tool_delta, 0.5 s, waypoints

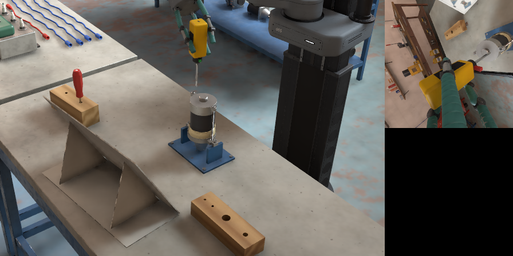R 52 771 1522, 34 54 -77, -64 73 23, 59. Base. Camera 1953, 1 57 82, 100 -2 0

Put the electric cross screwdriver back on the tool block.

R498464571500503501492 B500500500
